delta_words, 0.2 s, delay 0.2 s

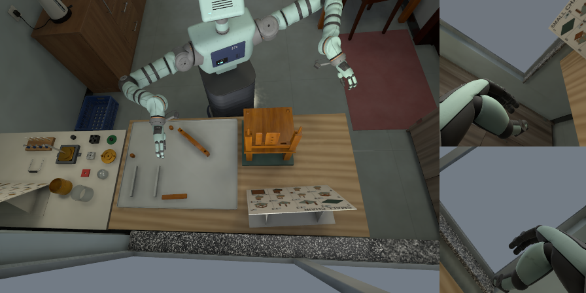R -351 868 338, -7 81 -58, 10 -57 -82, 49, tips 13 9 105, 18 71 106, 4 69 105. L 482 923 647, 35 89 -29, -43 43 80, 23, tips 13 -22 105, 17 -57 105, 4 -57 105. Base. Camera 2007, -11 92 37, 99 12 0

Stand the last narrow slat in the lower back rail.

R left 2 down 98 near 45 tipaway 12 cw 1 tipright 2 close 8t500504500i500497500m500497500 L right 0 close 1t500499500m500500500 B500500500
